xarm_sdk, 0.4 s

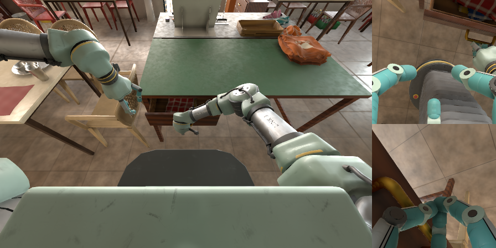R 495 21 682, 34 0 -94, -49 85 -18, 0, tips 0 -2 145, 8 3 147, 0 8 145. L 441 228 985, 14 -9 -99, 67 -73 16, 50, tips 0 33 147, 28 -17 146, -29 -17 147. Base. Head 0 58. Camera 93 1 1388, 53 0 -85, 0 -100 0
right.set_servo_cartesian([495.1, 20.7, 681.7, -169.1, 17.0, -146.8])
right.set_gripper_position(0)
right.move_thumb(0.0, -1.8, 144.6)
right.move_index(7.8, 2.9, 147.5)
right.move_middle(-0.2, 8.4, 144.7)
left.set_servo_cartesian([441.3, 227.9, 985.0, 170.8, -2.6, 43.1])
left.set_gripper_position(300)
left.move_thumb(0.0, 33.1, 146.9)
left.move_index(28.4, -16.6, 146.4)
left.move_middle(-28.8, -16.7, 147.1)
base.move(0.0, 0.0, 0.0)
head.move(0.0, 58.0)

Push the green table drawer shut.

right.set_servo_cartesian([539.3, 21.3, 683.2, -168.1, 18.4, -145.9])
right.set_gripper_position(279)
right.move_thumb(0.0, 24.5, 123.9)
right.move_index(-30.9, -17.4, 110.0)
right.move_middle(28.6, -16.0, 111.8)
left.set_servo_cartesian([442.0, 228.0, 984.6, 170.8, -2.6, 43.1])
left.set_gripper_position(303)
left.move_thumb(0.0, 33.4, 146.9)
left.move_index(28.5, -16.7, 146.4)
left.move_middle(-29.0, -16.7, 147.0)
head.move(-0.2, 57.9)
